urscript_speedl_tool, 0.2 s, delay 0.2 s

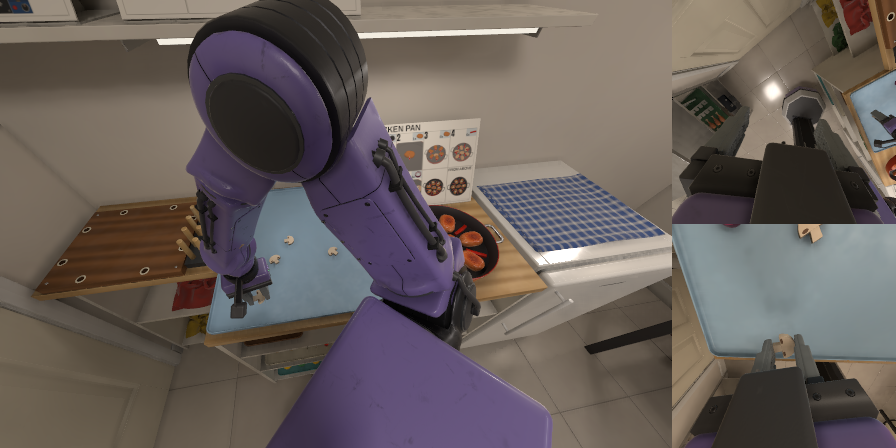R -197 547 239, 0 100 0, 93 0 37, 30. L -546 207 -80, 0 100 0, 58 0 81, 94. Base. Head -54 49. Camera 612, 0 75 66, 100 0 0

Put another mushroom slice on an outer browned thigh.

speedl(in_tool([0.092, 0.227, -0.003, -0.02, 0.01, -0.10]), a=5) # right
rq_move(184) # right
speedl(in_tool([0.000, 0.000, 0.000, 0.00, 0.00, 0.00]), a=5) # left
rq_move(0) # left
set_base([0.000, 0.000, 0.00])
set_head([0.00, 0.00])
